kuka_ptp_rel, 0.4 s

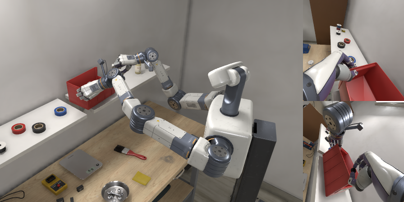R joints 58 28 -4 95 -124 77 152, 679 -255 558, 62 15 -77, 55 61 57, 6, tips 18 31 107, 18 61 108, 6 45 62, -10 43 56, -22 42 50. L joints 100 -11 -89 40 40 -77 143, 800 -70 513, 73 -34 -59, -39 -92 6, 0, tips 16 -39 124, 21 -51 125, 5 -51 125, -12 -50 121, -28 -48 109. Torso joints 824. Base. Camera 94 1124 1327, 22 -82 -54, -96 -29 5

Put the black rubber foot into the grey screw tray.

R: PTP_REL {A1 -24.67, A2 2.39, A3 20.14, A4 17.26, A5 11.46, A6 -6.28, A7 -3.32}
R: GRIP(0.0)
L: PTP_REL {A1 -0.01, A2 -0.05, A3 0.00, A4 -0.09, A5 0.00, A6 0.03, A7 -0.03}
L: GRIP(0.2)
